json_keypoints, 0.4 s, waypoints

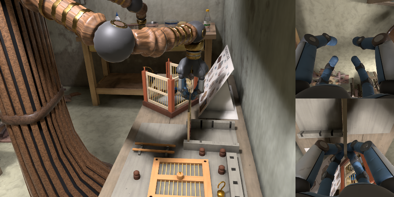R 668 -105 181, -4 7 -100, -60 80 8, 5, tips 0 -12 176, 13 2 177, 4 13 177, -11 -1 176. L 366 939 105, 0 1 -100, 67 -74 -1, 60, tips 0 40 179, 39 0 179, 0 -40 179, -40 0 179. Camera 584 -1123 673, -9 89 -44, 100 7 -7
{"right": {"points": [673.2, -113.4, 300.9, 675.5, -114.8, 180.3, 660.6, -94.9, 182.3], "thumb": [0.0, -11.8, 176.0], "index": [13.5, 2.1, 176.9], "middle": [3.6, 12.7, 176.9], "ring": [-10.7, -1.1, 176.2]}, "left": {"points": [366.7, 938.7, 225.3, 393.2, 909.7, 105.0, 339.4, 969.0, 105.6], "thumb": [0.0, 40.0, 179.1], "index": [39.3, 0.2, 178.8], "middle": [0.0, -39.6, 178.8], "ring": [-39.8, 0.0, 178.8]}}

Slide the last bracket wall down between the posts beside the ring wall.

{"right": {"points": [673.4, -114.8, 298.8, 674.1, -112.7, 178.4, 662.0, -96.9, 180.2], "thumb": [4.0, 15.3, 155.9], "index": [-27.6, -16.8, 140.9], "middle": [-10.5, -27.2, 142.9], "ring": [21.3, 13.9, 150.3]}, "left": {"points": [366.3, 939.2, 225.0, 392.9, 909.6, 104.9, 339.2, 969.5, 105.1], "thumb": [0.0, 40.8, 178.9], "index": [39.1, 0.0, 179.2], "middle": [0.3, -40.4, 179.1], "ring": [-40.3, 0.0, 179.0]}}
